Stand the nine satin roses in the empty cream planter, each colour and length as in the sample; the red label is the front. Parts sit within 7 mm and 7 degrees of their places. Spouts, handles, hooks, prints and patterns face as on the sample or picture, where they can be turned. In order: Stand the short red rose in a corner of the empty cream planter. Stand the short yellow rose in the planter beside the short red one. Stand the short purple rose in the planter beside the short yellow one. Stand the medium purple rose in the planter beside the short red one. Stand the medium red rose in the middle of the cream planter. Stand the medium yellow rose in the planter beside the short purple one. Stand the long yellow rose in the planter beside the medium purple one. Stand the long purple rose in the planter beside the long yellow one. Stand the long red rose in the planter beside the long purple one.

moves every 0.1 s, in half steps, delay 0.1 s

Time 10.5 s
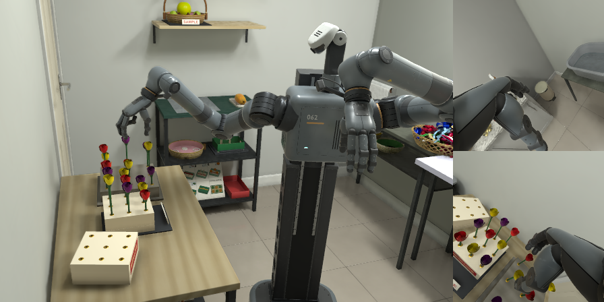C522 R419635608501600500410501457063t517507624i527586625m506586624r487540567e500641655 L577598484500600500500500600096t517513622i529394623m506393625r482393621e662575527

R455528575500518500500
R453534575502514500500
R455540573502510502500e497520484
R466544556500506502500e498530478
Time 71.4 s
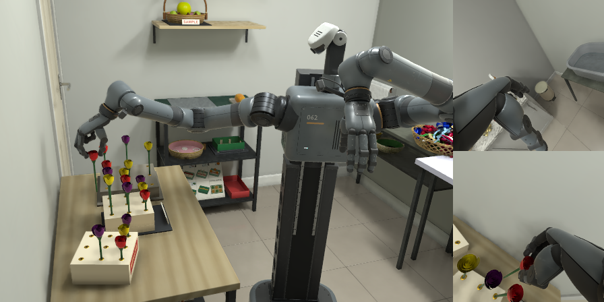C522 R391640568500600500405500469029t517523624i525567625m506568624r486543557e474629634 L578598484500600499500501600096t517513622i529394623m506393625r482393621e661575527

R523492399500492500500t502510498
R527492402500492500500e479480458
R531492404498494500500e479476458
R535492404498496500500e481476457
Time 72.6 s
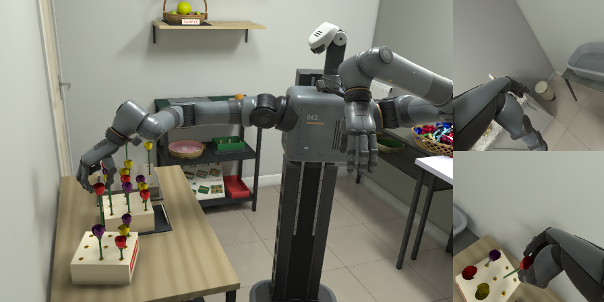C522 R414640509500600500409500460028t518523624i525568625m506568624r486543557e463614604 L578598484500600500500500600096t517513622i529394623m506393625r482393621e661575528

R502528498
hold
Rt500510498m500495499
hold
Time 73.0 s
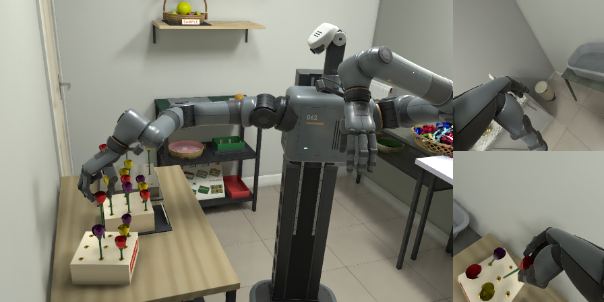C522 R414645508500600500409500459028t518523624i525568625m506568624r486543557e463614604 L577598484500600500500500600096t517513622i529394623m506393625r482393621e661575528

R500500500
hold
R500502500
R502506498
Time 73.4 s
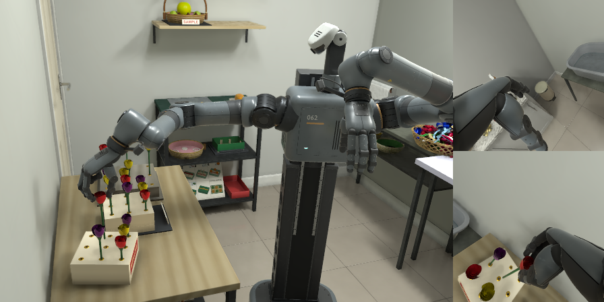C522 R414645508500600500409500459028t517523623i525568625m506568625r486543557e463614604 L577598484500600500500500600096t517513622i529394623m506393625r482393621e661575527

R504508496
R504508494
R504508496
R502510498
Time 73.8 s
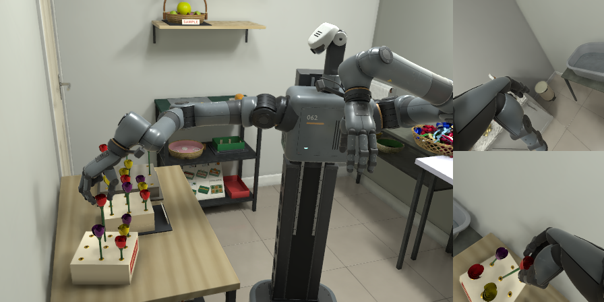C522 R415647507500600500409500459028t517523623i525568625m506568625r486543557e463615604 L577598484500600500500500600096t517513622i529394623m506393625r482393621e661575527

R502512498
R502510498
R502510498
R502510500
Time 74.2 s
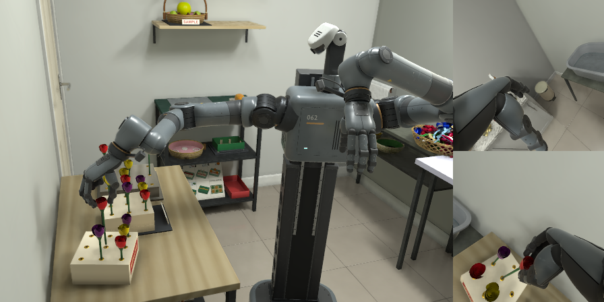C522 R415649507500600500409500459028t517523623i525568625m506568625r486543557e463615604 L577598484500600500500500600096t517513622i529394623m506393625r482393621e661575528

R500510500
R500512500
R500512500
R500510502
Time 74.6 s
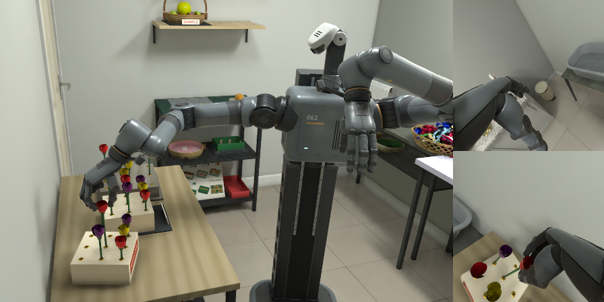C522 R416652507500600500409500459028t517523623i525568625m506568625r486543557e463616604 L577598484500600500500500600096t517513622i529394623m506393625r482393621e661575528

R500510502
R500510500
R500510500
R500512500
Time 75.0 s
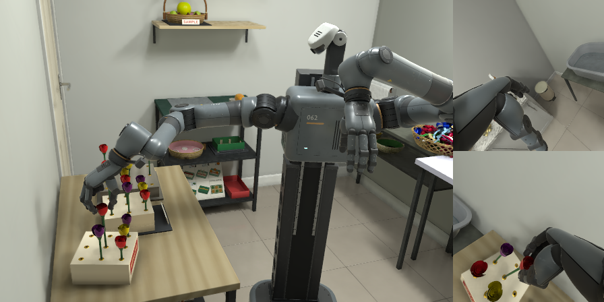C522 R416654507500600500409500459028t517523623i525568625m506568625r486543557e463617604 L577598484500600500500500600096t517513622i529394623m506393625r482393621e661575528

R500512500
R500510500
R500510500
R500510500
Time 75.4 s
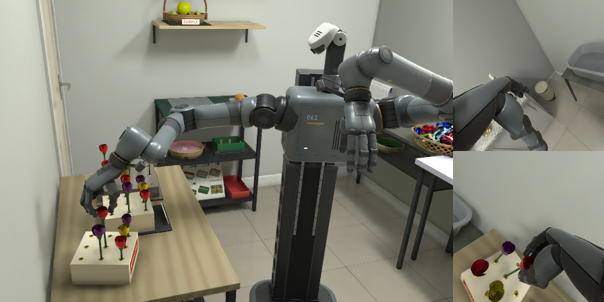C522 R415657507500600500409500459028t517523623i525568625m506568625r486543557e463618604 L577598484500600500500500600096t517513622i529394623m506393625r482393621e661575528

R500510500
R502512502
R502512502
R500512500
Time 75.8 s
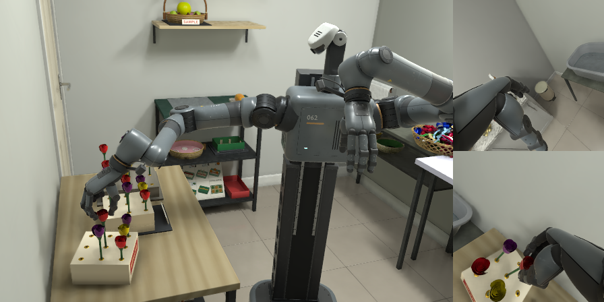C522 R416659507500600500409500459028t517523623i525568625m506568625r486543557e463619604 L577598484500600500500500600096t517513622i529394623m506393625r482393621e661575528

R500510500e500496502
R500510500
R500510500
R500508500
